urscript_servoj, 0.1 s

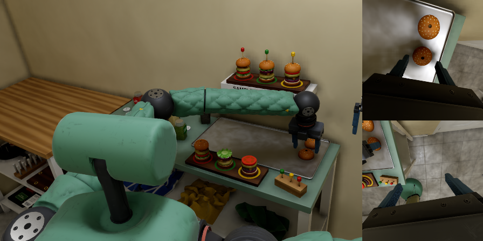R joints 144 87 -118 115 -77 112 -136, 547 -595 237, 0 0 -100, -26 -97 0, 110. L joints 101 -13 -98 71 -87 77 -119, 734 -427 51, 19 -8 -98, -39 -92 0, 68. Torso joints 533. Camera -365 -278 817, 83 24 -49, 21 -97 -12
servoj([2.5120, 1.5239, -2.0668, 2.0026, -1.3461, 1.9489, -2.3733]) # right
rq_move(0) # right
servoj([1.7562, -0.2267, -1.7188, 1.2325, -1.5256, 1.3415, -2.0758]) # left
rq_move(98) # left
set_torso([0.533])

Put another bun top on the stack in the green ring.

servoj([2.5115, 1.5231, -2.0672, 2.0017, -1.3458, 1.9484, -2.3735]) # right
servoj([1.7453, -0.2293, -1.7261, 1.2260, -1.5326, 1.3333, -2.0786]) # left
